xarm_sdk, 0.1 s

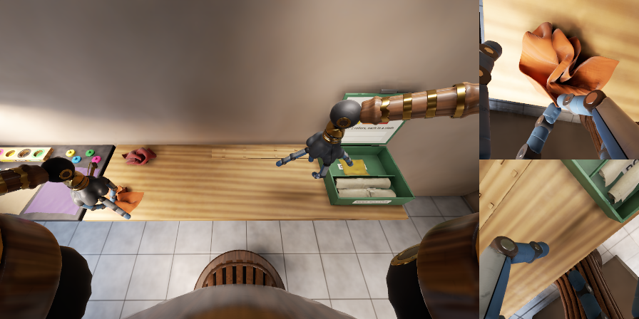R 510 -306 219, 0 0 -100, -100 0 0, 50, tips 0 -34 179, 146 0 157, 0 35 179, -146 0 157. L 411 586 73, 0 -1 -100, 84 -54 1, 0, tips 0 10 177, 115 0 177, 0 -9 176, -124 0 174. Base. Head 0 56. Camera 106 2 871, 56 0 -83, 0 -100 0
right.set_servo_cartesian([510.3, -306.1, 218.9, 179.8, -0.1, -90.0])
right.set_gripper_position(216)
right.move_thumb(0.0, -34.4, 179.0)
right.move_index(145.6, 0.0, 157.5)
right.move_middle(0.1, 34.8, 179.0)
right.move_ring(-146.2, 0.1, 157.2)
left.set_servo_cartesian([410.9, 585.6, 72.5, 179.6, 0.7, 57.1])
left.set_gripper_position(0)
left.move_thumb(0.0, 9.6, 176.7)
left.move_index(115.2, 0.0, 177.0)
left.move_middle(0.1, -9.1, 176.5)
left.move_ring(-124.3, 0.0, 174.0)
base.move(0.0, 0.0, 0.0)
head.move(-0.1, 56.0)

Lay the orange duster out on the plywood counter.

right.set_servo_cartesian([510.3, -306.3, 218.9, 179.8, 0.0, -90.0])
right.set_gripper_position(215)
right.move_thumb(0.0, -34.5, 179.0)
right.move_index(145.0, 0.0, 158.2)
right.move_middle(0.1, 34.9, 178.9)
right.move_ring(-147.2, 0.1, 157.0)
left.set_servo_cartesian([413.8, 583.2, 92.5, 179.1, 1.7, 58.1])
left.move_thumb(0.0, -6.2, 166.6)
left.move_index(115.3, 0.0, 176.9)
left.move_middle(0.1, 15.0, 159.4)
left.move_ring(-129.5, 0.0, 170.9)
base.move(0.1, 0.0, 0.0)
